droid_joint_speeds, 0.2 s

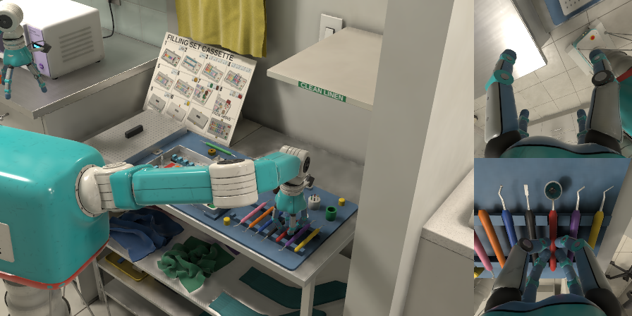R joints 79 119 -94 101 -72 68 -33, 313 -630 784, 1 0 -100, -90 -44 -1, 14, tips 0 -13 123, 13 0 124, 0 14 123, -13 0 123. L joints 100 69 -50 106 -65 114 -22, 410 249 1010, 0 0 -100, 0 -100 0, 126, tips 0 73 123, 73 0 123, 0 -73 123, -73 0 123. Torso joints 266. Base. Camera -861 -921 1789, 78 29 -55, 35 -94 0

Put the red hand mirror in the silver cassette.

[0.01, 0.00, 0.02, -0.01, 0.00, 0.03, 0.00, 1.00, 0.000, 0.018, -0.005, -0.025, 0.000, -0.012, 0.000, -0.024, -0.011, 0.025, 0.000, -0.010, 0.00, 0.00, 0.00, 0.00, 0.00, 0.00, 0.00, 0.00, 0.000, 0.000, 0.000, 0.000, 0.000, 0.000, 0.000, 0.000, 0.000, 0.000, 0.000, 0.000, 0.000, 0.000, 0.000, 0.00]
